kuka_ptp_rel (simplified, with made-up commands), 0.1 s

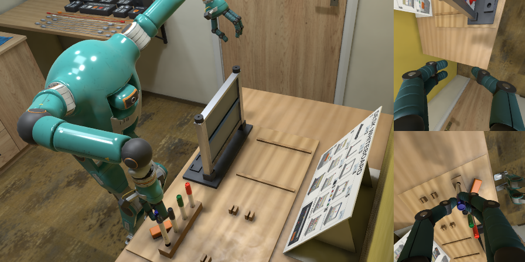R joints 130 74 -117 67 119 -83 -149, 578 -417 176, 0 -2 -100, -94 34 -1, 4, tips 0 -12 145, 12 6 146, -12 12 147. L joints 135 93 -79 112 -79 91 -130, 485 295 339, 46 1 -89, -89 0 -46, 45, tips 0 32 146, 12 -30 146, -12 -30 147. Torso joints 432. Base. Camera 1059 -836 980, -44 62 -65, 87 48 -14

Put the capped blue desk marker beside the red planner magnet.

R: PTP_REL {A1 2.47, A2 1.99, A3 0.33, A4 6.32, A5 -1.38, A6 -0.12, A7 4.75}
R: GRIP(0.0)
